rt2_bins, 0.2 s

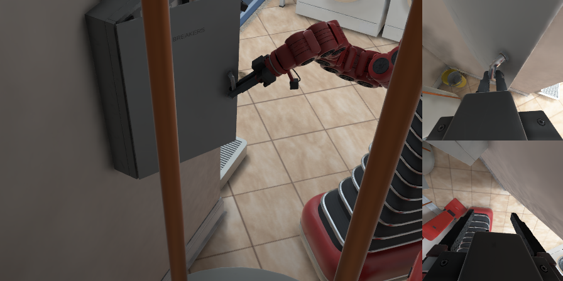R 655 -170 1168, 0 0 -100, 0 -100 0, 80. L 693 120 1245, 69 -26 -67, -35 -94 0, 12. Camera 1070 1287 2294, -18 -68 -71, -96 26 -1

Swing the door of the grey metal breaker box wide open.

0 128 128 128 128 128 128 0 128 128 128 128 128 127 170
